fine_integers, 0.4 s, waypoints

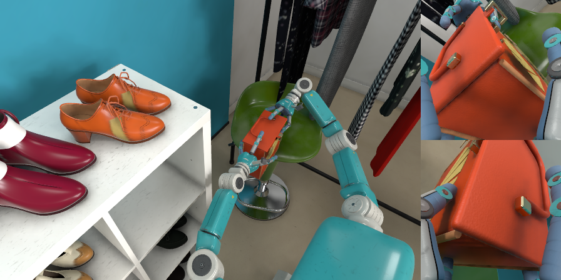R 553 -467 55, 14 88 -45, 99 -11 10, 88, tips 0 -53 124, 75 0 122, 0 48 124, -79 0 119. L 526 -315 49, 7 -99 -15, -100 -7 0, 126, tips 0 73 123, 94 0 110, 0 -74 123, -96 0 109. Camera 237 348 898, 42 -52 -75, -79 -62 -1
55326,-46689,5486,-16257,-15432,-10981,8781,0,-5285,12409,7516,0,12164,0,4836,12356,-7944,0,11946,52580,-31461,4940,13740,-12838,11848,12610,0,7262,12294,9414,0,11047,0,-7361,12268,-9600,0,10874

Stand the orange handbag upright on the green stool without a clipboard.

53005,-47956,5425,-18071,-14006,-11863,7325,0,-2363,11895,7484,0,12178,0,993,11293,-7544,0,12146,53294,-31693,5539,13216,-11751,12846,12610,0,7272,12291,9670,0,10791,0,-7310,12286,-9502,0,10966
